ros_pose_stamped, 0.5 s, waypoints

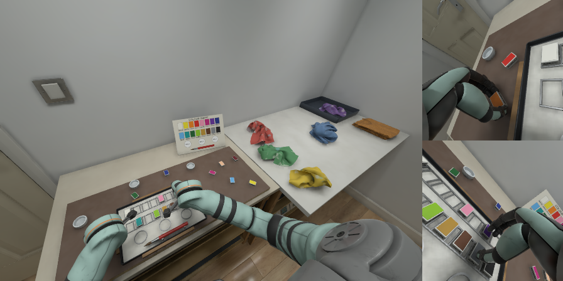R 472 -120 55, 10 -1 -99, 99 0 10, 37, tips 12 14 105, 18 64 106, 4 64 105. L 433 150 33, 0 0 -100, -67 -74 0, 26, tips 13 -19 104, 18 -58 106, 4 -58 105. Base. Camera 112 -44 627, 67 -41 -62, -49 -87 4
right_pose: {position: {x: 0.4719, y: -0.1200, z: 0.0546}, orientation: {x: 0.706, y: 0.706, z: 0.034, w: 0.039}}
right_gripper: {position: 0.0372}
right_thumb: {thumb_x: 0.0124, thumb_y: 0.0142, thumb_z: 0.1047}
right_index: {index_x: 0.0181, index_y: 0.0643, index_z: 0.1055}
right_middle: {middle_x: 0.0037, middle_y: 0.0636, middle_z: 0.1051}
left_pose: {position: {x: 0.4329, y: 0.1496, z: 0.0328}, orientation: {x: 0.932, y: -0.361, z: 0.001, w: 0.001}}
left_gripper: {position: 0.0263}
left_thumb: {thumb_x: 0.0126, thumb_y: -0.0192, thumb_z: 0.1043}
left_index: {index_x: 0.0179, index_y: -0.0580, index_z: 0.1055}
left_middle: {middle_x: 0.0037, middle_y: -0.0583, middle_z: 0.1050}
base: {forward: 0.0000, left: 0.0000, turn_left: 0.000}

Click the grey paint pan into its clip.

right_pose: {position: {x: 0.4768, y: -0.1203, z: 0.0498}, orientation: {x: 0.703, y: 0.708, z: 0.046, w: 0.049}}
right_thumb: {thumb_x: 0.0125, thumb_y: 0.0142, thumb_z: 0.1047}
right_index: {index_x: 0.0181, index_y: 0.0641, index_z: 0.1055}
right_middle: {middle_x: 0.0037, middle_y: 0.0646, middle_z: 0.1051}
left_pose: {position: {x: 0.4343, y: 0.1456, z: 0.0426}, orientation: {x: 0.929, y: -0.369, z: 0.003, w: 0.001}}
left_gripper: {position: 0.0124}
left_thumb: {thumb_x: 0.0132, thumb_y: -0.0233, thumb_z: 0.1034}
left_index: {index_x: 0.0171, index_y: -0.0537, index_z: 0.1044}
left_middle: {middle_x: 0.0037, middle_y: -0.0564, middle_z: 0.1050}
